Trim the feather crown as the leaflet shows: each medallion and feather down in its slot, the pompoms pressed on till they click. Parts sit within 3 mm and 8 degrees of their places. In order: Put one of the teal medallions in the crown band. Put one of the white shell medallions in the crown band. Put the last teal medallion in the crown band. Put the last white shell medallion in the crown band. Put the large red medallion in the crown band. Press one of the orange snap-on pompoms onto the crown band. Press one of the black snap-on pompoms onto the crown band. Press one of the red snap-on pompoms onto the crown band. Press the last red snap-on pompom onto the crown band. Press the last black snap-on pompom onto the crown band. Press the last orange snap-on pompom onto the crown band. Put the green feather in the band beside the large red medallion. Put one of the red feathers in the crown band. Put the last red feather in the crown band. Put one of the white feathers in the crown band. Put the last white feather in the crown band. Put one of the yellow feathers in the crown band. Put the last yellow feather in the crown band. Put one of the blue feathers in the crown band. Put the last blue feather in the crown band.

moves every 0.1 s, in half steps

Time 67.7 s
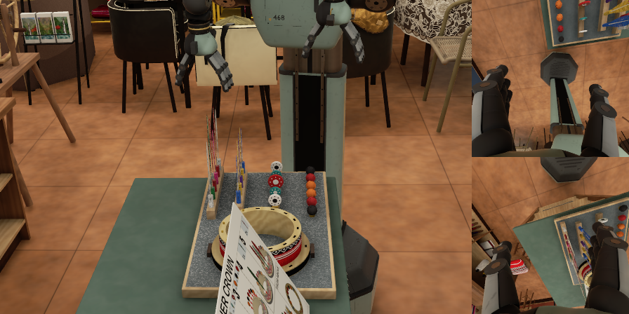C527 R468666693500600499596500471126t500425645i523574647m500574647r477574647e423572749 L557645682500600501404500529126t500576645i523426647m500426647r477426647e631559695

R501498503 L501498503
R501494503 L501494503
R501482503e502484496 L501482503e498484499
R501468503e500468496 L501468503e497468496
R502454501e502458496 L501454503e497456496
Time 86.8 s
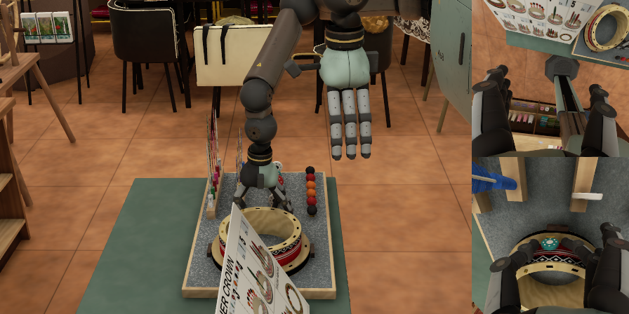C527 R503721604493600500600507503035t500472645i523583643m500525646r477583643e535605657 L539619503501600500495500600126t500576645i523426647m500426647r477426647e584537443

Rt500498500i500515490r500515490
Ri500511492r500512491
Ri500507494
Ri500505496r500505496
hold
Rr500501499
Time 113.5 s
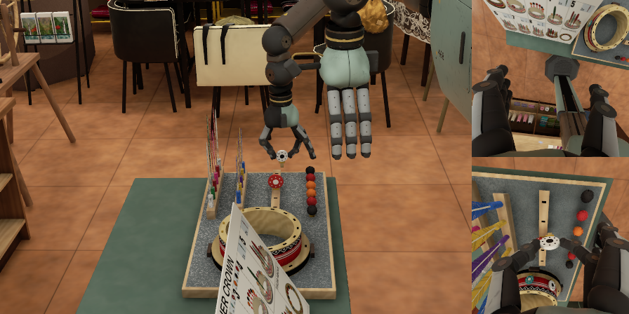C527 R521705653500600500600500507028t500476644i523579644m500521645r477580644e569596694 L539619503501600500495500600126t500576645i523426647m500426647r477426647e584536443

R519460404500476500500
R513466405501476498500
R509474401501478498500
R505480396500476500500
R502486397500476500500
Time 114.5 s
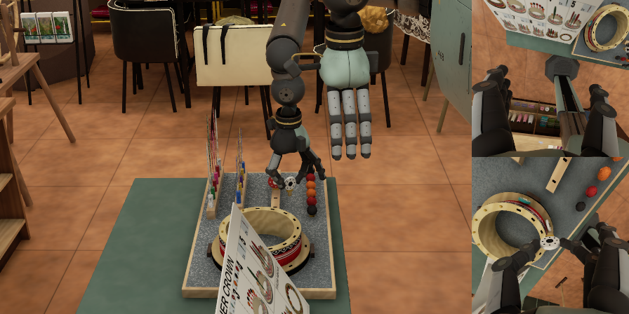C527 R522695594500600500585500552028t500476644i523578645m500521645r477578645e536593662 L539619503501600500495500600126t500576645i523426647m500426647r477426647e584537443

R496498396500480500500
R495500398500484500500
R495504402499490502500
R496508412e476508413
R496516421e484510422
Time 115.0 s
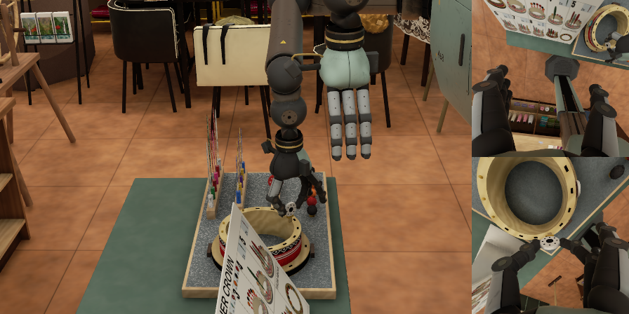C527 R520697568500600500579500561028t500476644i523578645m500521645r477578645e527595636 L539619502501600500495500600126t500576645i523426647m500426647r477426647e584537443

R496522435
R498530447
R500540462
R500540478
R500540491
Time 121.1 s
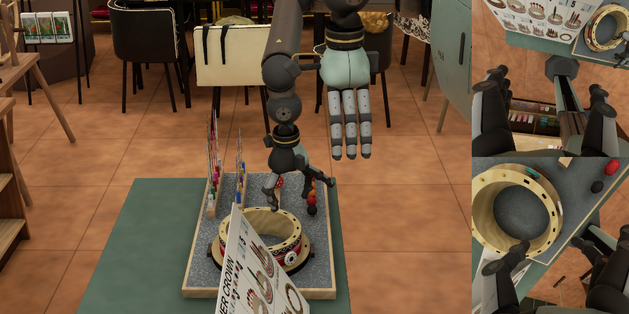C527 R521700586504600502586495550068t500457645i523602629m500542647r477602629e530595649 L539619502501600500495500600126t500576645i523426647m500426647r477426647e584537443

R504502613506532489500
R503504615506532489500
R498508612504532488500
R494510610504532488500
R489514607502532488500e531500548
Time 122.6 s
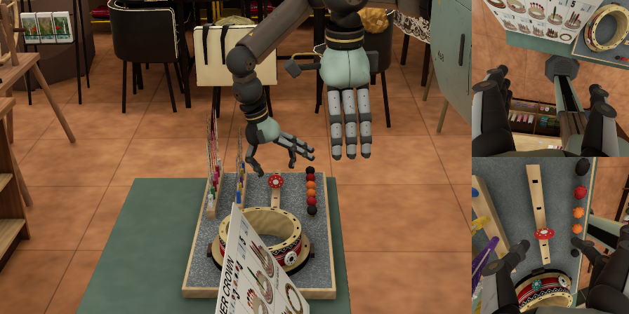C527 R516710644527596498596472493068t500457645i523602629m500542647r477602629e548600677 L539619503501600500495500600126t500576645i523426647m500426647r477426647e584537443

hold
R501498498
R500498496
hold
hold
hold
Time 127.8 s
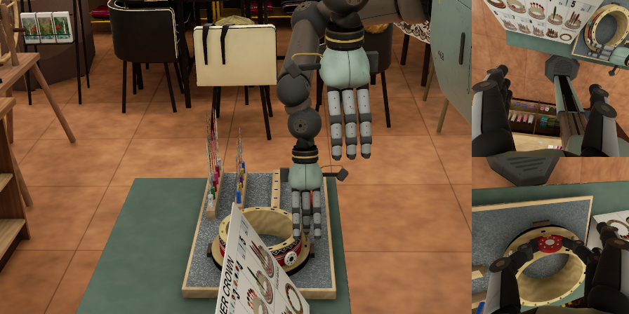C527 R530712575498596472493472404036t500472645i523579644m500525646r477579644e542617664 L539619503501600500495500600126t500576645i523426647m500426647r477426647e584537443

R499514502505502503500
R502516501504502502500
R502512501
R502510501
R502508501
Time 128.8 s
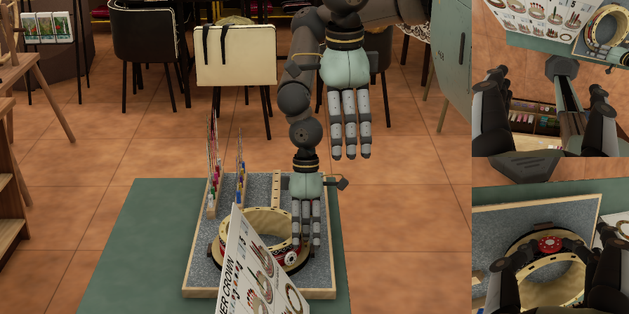C527 R530717575497597475492475404036t500472645i523579644m500525646r477579644e541620662 L539619503501600500495500600126t500576645i523426647m500426647r477426647e584537443

R502504501
R502508501
R502510501
R502508501
R502506501
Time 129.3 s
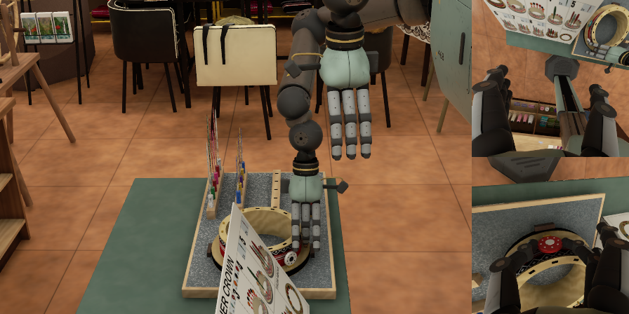C527 R530719575497597475492475404036t500472645i523579644m500525646r477579644e542621662 L539619503501600500495500600126t500576645i523426647m500426647r477426647e584537443

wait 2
R502500501t500508498m500488497
Rt500499500m500499500
R502498501m500501500
Rt500499500
hold
Rt500499500m500501500
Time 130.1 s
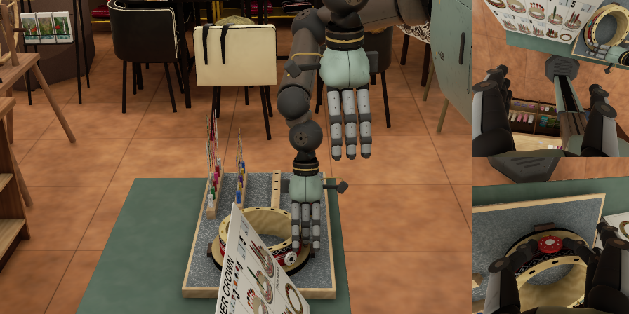C527 R530719576497597475492475404040t500470645i523579644m500528646r477579644e542621662 L539619503501600500495500600126t500576645i523426647m500426647r477426647e584537443

Rt500495500i500502499m500505500r500502499
Rt500492500i500511494m500508500r500511494
Rt500494500i500514492m500506500r500514492
Rt500497500i500517490r500517490
Ri500513491r500513491
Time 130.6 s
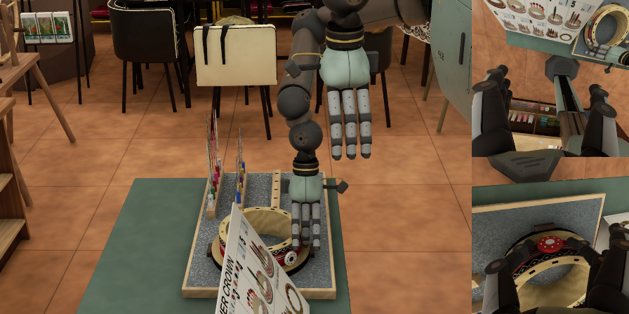C527 R530719576497597475492475404053t500464645i523596635m500534646r477596635e542621662 L539619503501600500495500600126t500576645i523426647m500426647r477426647e584536443

Ri500509493r500509493
Ri500504496r500504496
hold
hold
R502474501t500501500m500499500
R502448501500498500500t500505500i500503497m500493500r500503497e489466503
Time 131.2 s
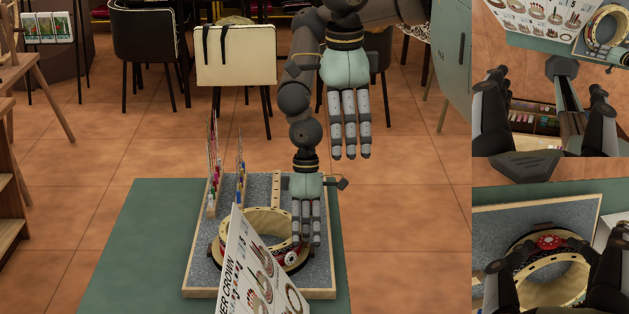C527 R530715576497597475492474404052t500464645i523598633m500534646r477598633e542620662 L539619503501600500495500600126t500576645i523426647m500426647r477426647e584537443

R503436504503486499500t500501500i500505496m500499500r500505496
R503434506504474500500
R505440516506468501500i500503498r500503498
R508450527507466499500i500503497r500503497
R513462540507466499500
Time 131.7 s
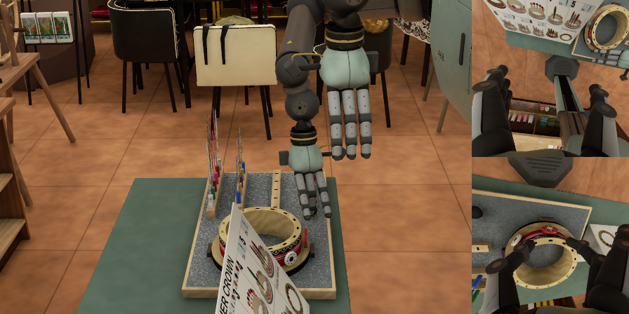C527 R531700580502598479518479404050t500465645i523601630m500533646r477601630e539609663 L539619502501600500495500600126t500576645i523426647m500426647r477426647e584537443

R517474550504466500500
R519486555504464500500
R519496559506462501500
R519502559506462501500
R516506560505464503500
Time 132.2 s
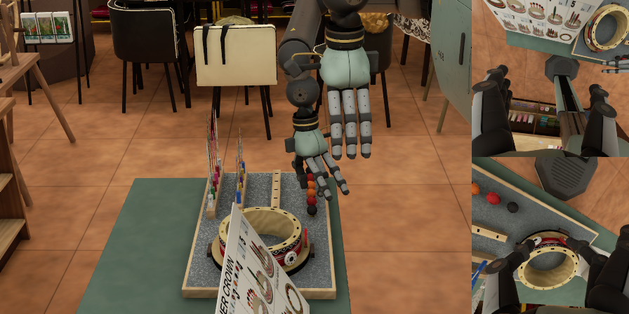C527 R535698594507599485547484413050t500465645i523603629m500533646r477603629e544604672 L539619503501600500495500600126t500576645i523426647m500426647r477426647e584537443

R513512561505464503500e522490527
R511514560505464503500e521492525
R510518559504462505500e523492525
R510520559504462505500e524498524
R508522558504462505500
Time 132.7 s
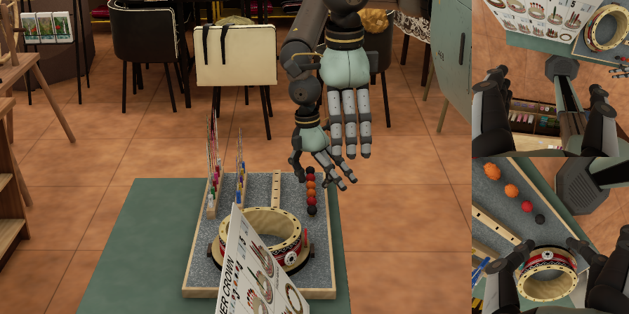C527 R538703612507599493577490437050t500465645i523603629m500533646r477603629e551602680 L539619503501600500495500600126t500576645i523426647m500426647r477426647e584537443

R505524559504462505500
R504524556503464506500
R506526557503464506500
R507526556503462506500
R505526555502462505500
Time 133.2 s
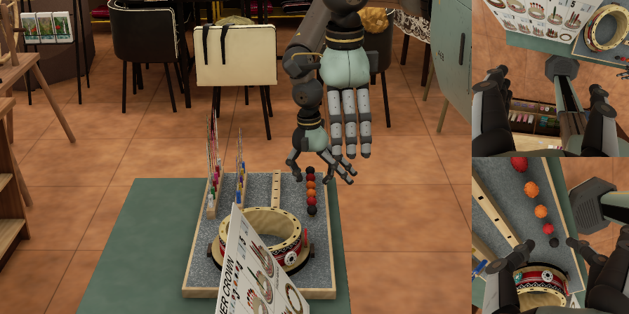C527 R539710628504600498595496468050t500465645i523603629m500533646r477603629e560603688 L539619503501600500495500600126t500576645i523426647m500426647r477426647e584537443

R504528552502464505500
R505528547502468505500
R504526531502474505500
R502522517500482504500
R502512505501490503500
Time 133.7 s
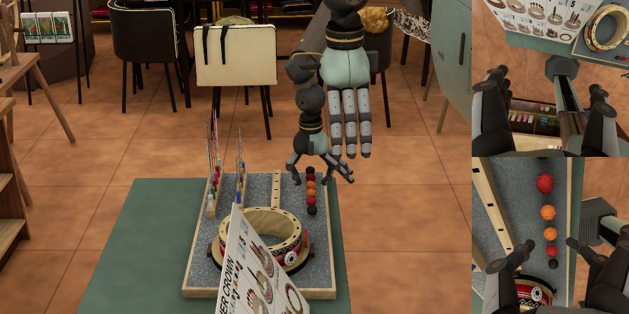C527 R539718638500600500600500492050t500465645i523603629m500533646r477603629e567605692 L539619503501600500495500600126t500576645i523426647m500426647r477426647e584537443

hold
hold
hold
R503512499t500501500m500499500
R503524499t500505500m500495500e489506492
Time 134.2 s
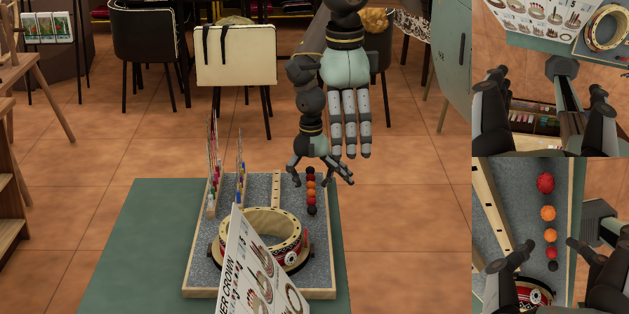C527 R539720637500600500600500492050t500465645i523603629m500533646r477603629e567605692 L539619503501600500495500600126t500576645i523426647m500426647r477426647e584537443

R501530498t500508500m500492500
R501528498t500511500m500490500
R503520499t500512500m500489500
R503508499t500512500m500489500
R503502499t500502499m500497499
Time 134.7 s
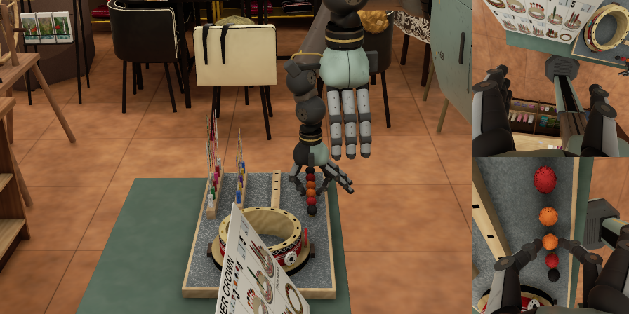C527 R539725637500600500600500492022t500479645i523603629m500519646r477603629e565608690 L539619503501600500495500600126t500576645i523426647m500426647r477426647e584536443

Rt500510497i500496503m500485495r500496503
Rt500519492i500494505m500472487r500494505
Rt500525488i500494505m500465481r500494505
Ri500494505m500467482r500494505
Rt500522490i500494505m500469484r500494505
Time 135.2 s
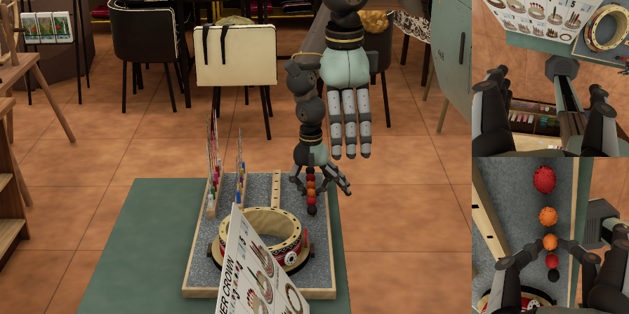C527 R539725637500600500600500492018t500481644i523596634m500517645r477596634e565608690 L539619503501600500495500600126t500576645i523426647m500426647r477426647e584536443

R503494499t500516494i500493505m500477490r500493505
R501478498500496500500t500510497i500493504m500485495r500493504
R498462495500492500500i500493504r500493504
R491454482500488500500i500493504m500484494r500493504
R483454468500484500500i500493504r500493504
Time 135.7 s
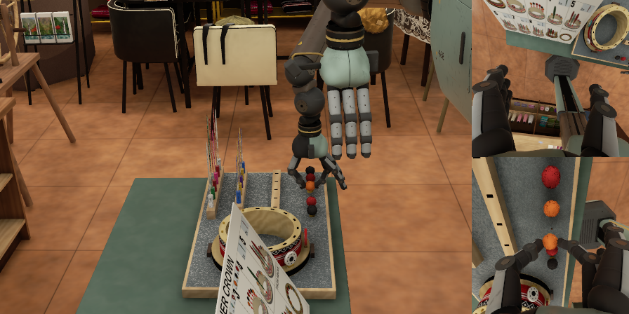C527 R538719636500600500600500498019t500481644i523586641m500517646r477586641e565605690 L539619503501600500495500600126t500576645i523426647m500426647r477426647e584536443

R472458449500480500500i500493504r500493504
R464464436500476500500
R454466424500472500500e429488442
R450470415501470498500e420484429
R450472411500468500500
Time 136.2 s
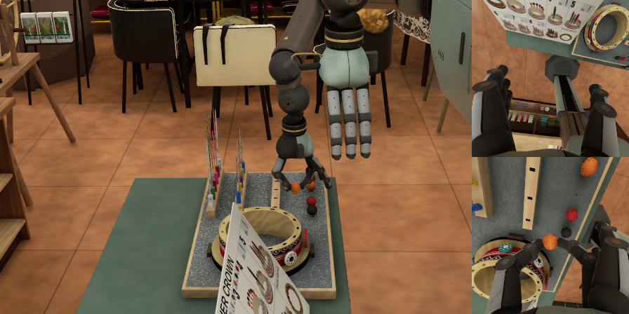C527 R527709618500600500598500521019t500481644i523579645m500517646r477579645e549602678 L539619503501600500495500600126t500576645i523426647m500426647r477426647e584536443

R450472411500468500500
R448472410500468500500
R449472412500468500500
R447472411499468502500
R448474410499468502500
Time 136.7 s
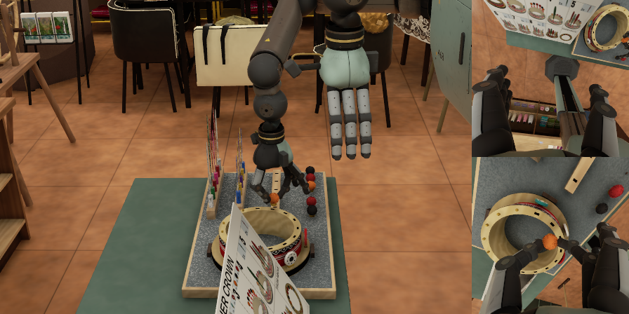C527 R511702591500600500585500553019t500481644i523579645m500517646r477579645e533599655 L539619503501600500495500600126t500576645i523426647m500426647r477426647e584536443

R448478410500468500500
R445478410500468500500e467480399
R446484413499470502500
R445488415499470502500
R452498428499472502500t500512496i500499500m500482493r500499500
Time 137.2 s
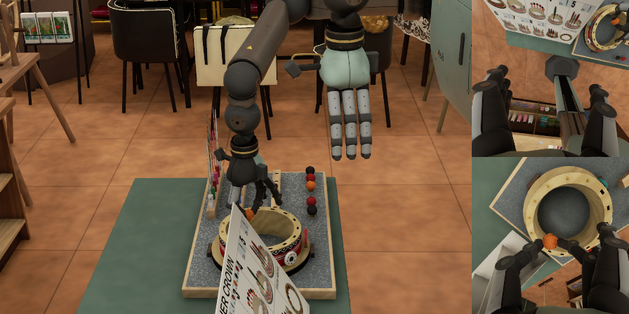C527 R497698568500600500568499574019t500481644i523579645m500517646r477579645e525595628 L539619502501600500495500600126t500576645i523426647m500426647r477426647e584536443

R462504444499478502500t500511496m500484494
R477514466499484502500i500499500r500499500
R489520483499490502500
R497514496
R501504503
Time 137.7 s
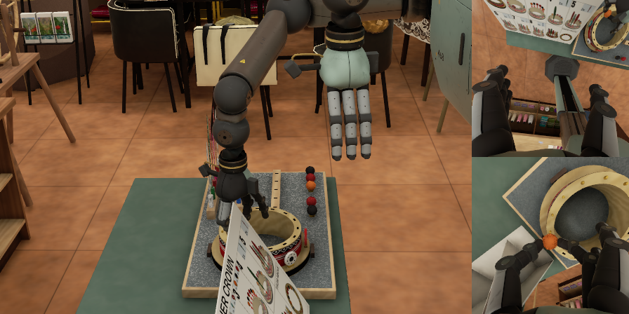C527 R490702559500600500557500582019t500481644i523578645m500517646r477578645e525598616 L539619502501600500495500600126t500576645i523426647m500426647r477426647e584536443

hold
hold
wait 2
R503498504
hold
R503498504
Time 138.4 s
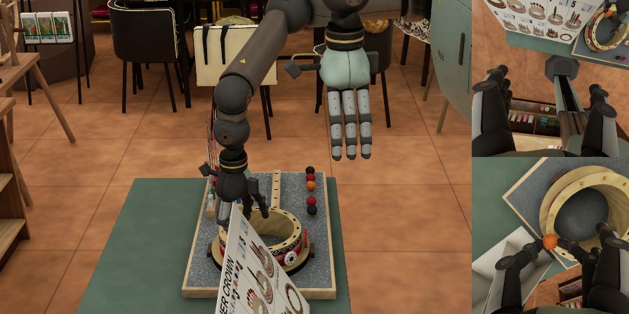C527 R490702559500600500557500582019t500481644i523578645m500517646r477578645e525598616 L539619502501600500495500600126t500576645i523426647m500426647r477426647e584537443

hold
hold
R504508500498500499500
R506518497
R505520498
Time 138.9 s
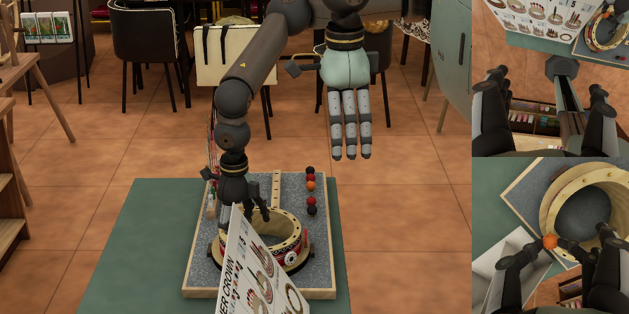C527 R491704559500600500557500582019t500481644i523578645m500517646r477578645e525599616 L539619502501600500495500600126t500576645i523426647m500426647r477426647e584537443

R502516501499500502500
R502510501
R504508502
R504506502
R501506503
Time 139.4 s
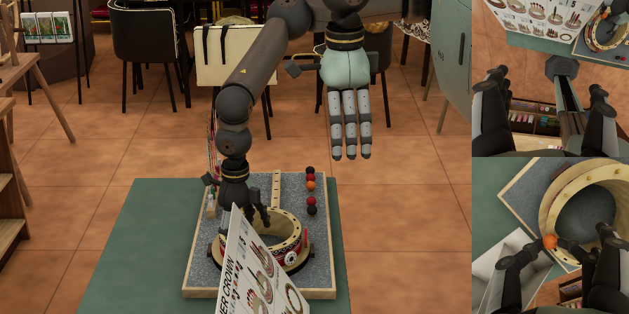C527 R491707559499600499557501582019t500481644i523578645m500517646r477578645e525601616 L539619502501600500495500600126t500576645i523426647m500426647r477426647e584537443

R501506503
R504506502
R504502502
Rt500513495m500480491
Rt500516494m500476489
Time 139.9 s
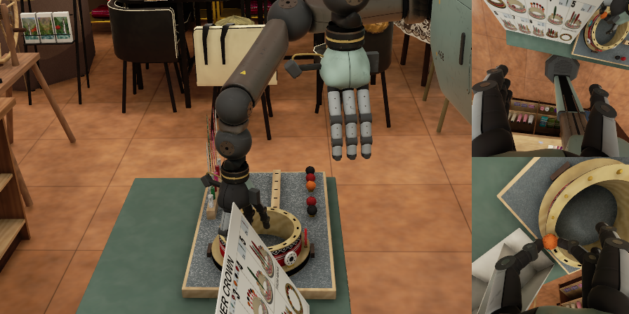C527 R491708559499600499557501582019t500481644i523578645m500517645r477578645e525602615 L539619502501600500495500600126t500576645i523426647m500426647r477426647e584537443

Rt500518492m500473487
R504502502t500522490m500468483
R504508502t500524489m500465481
R504514502
R503518504
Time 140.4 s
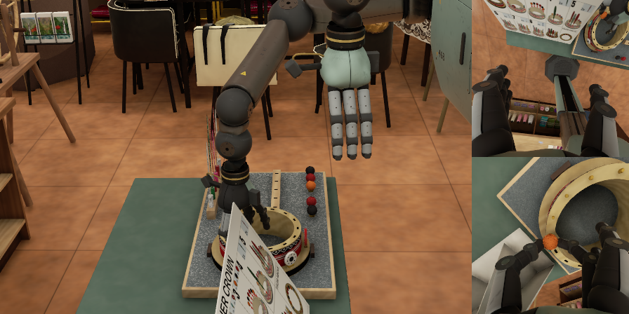C527 R491708559499600499557501582017t500482644i523578645m500517645r477578645e525602615 L539619502501600500495500600126t500576645i523426647m500426647r477426647e584536443

R503522504
hold
hold
R503512504
R503504504
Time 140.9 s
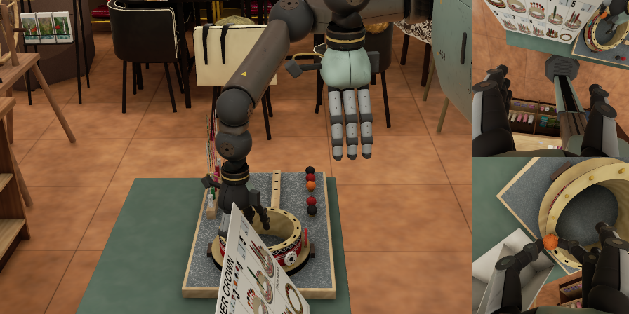C527 R491709559499600499557501582017t500482644i523578645m500517645r477578645e525602615 L539619502501600500495500600126t500576645i523426647m500426647r477426647e584537443

R503498504
R504494502
R504494502
R504494502t500519492i500499500m500473487r500499500
Rt500513496i500497501m500481493r500497501
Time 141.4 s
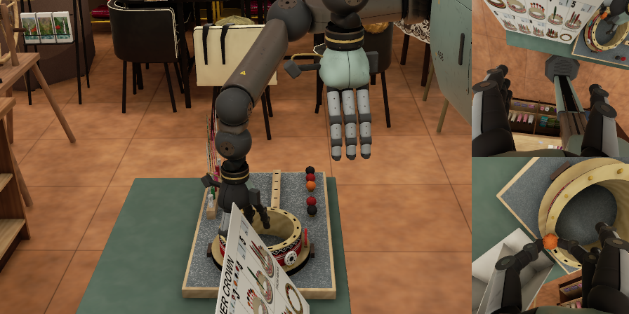C527 R491708559499600499557501582018t500481644i523577645m500517645r477577645e525602615 L539619502501600500495500600126t500576645i523426647m500426647r477426647e584537443

Rt500510497i500498501m500485495r500498501
Ri500500501r500500501
Rt500508497i500501500m500488496r500501500
R501500503t500503499m500496499
R501504503t500500499i500499500m500500499r500499500
Rt500499500m500500499
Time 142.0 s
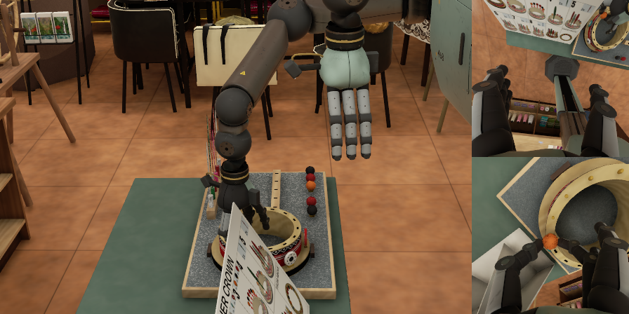C527 R491708559499600499557501582021t500480644i523576646m500519646r477576646e525602615 L539619502501600500495500600126t500576645i523426647m500426647r477426647e584537443

Rm500501500
Rt500499500
Rt500497500i500502499m500503500r500502499
Rt500493500i500510495m500507500r500510495
Rt500492500i500516491r500516491
R504498502t500495500i500518489m500505501r500519489
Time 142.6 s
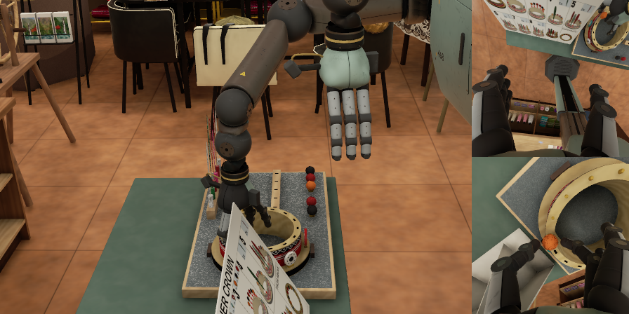C527 R491709559499600499557501582035t500473645i523587640m500525646r477587640e525602615 L539619502501600500495500600126t500576645i523426647m500426647r477426647e584537443

Ri500516490m500502501r500516490
R504486502t500497500i500512492m500504500r500511492
R503466504t500494500i500507495m500506500r500506495
R505454507500506500500t500493500i500503497m500506500
R514458516500512500500t500495500r500504496
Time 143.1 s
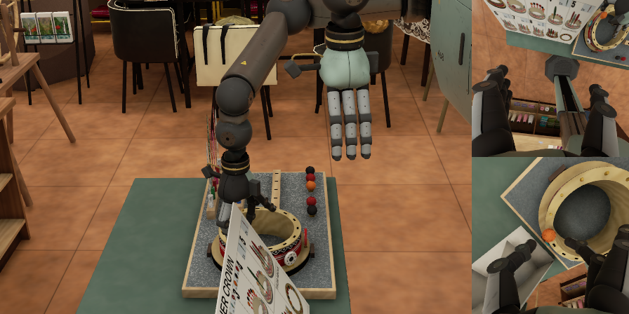C527 R492702560499600499560501580047t500467645i523601630m500532646r477599632e525599617 L539619502501600500495500600126t500576645i523426647m500426647r477426647e584537443

R525468529500518500500
R536482544501522498500
R546496558501528498500m500501500
R556506570500532500500
R563514578500534500500
